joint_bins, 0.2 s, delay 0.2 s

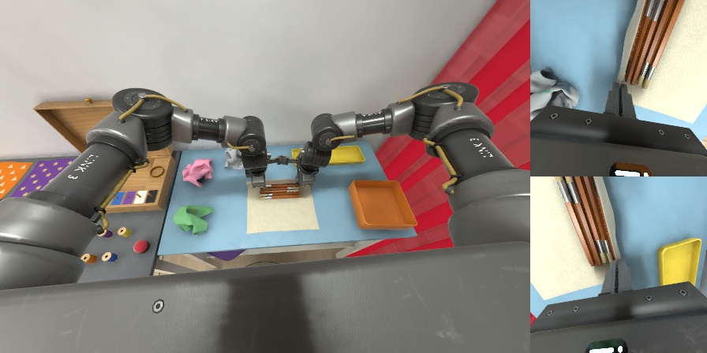R joints 83 28 -111 107 -62 -23 77, 496 -176 70, 20 7 -98, 98 -3 20, 2. L joints 84 -2 -111 87 -65 -16 87, 501 -18 71, 19 -7 -98, -98 2 -19, 2. Torso joints 765. Base. Head -5 57. Camera 120 -6 688, 54 -5 -84, -9 -100 0

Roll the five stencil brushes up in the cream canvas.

131 129 123 138 131 121 134 0 129 128 128 137 125 121 137 0 127 128 128 128 128 128
